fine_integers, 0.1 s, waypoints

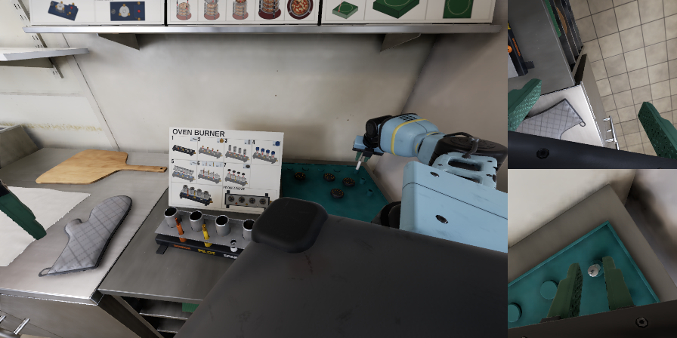R 120 -924 90, 8 -43 -90, -98 -18 0, 24. L 431 31 339, 0 0 -100, 0 100 0, 110. Base. Head -55 36. Camera 118 -71 539, 46 -66 -59, -82 -57 0
12034,-92398,8997,21570,-17985,4991,2440,43111,3138,33943,-10,31392,-12,11000,0,0,0,-9598,6289

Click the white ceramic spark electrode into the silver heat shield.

12161,-92335,6979,21587,-18014,4953,2440,43132,3104,33937,-11,31394,-9,11000,1,-7,0,-9419,6280
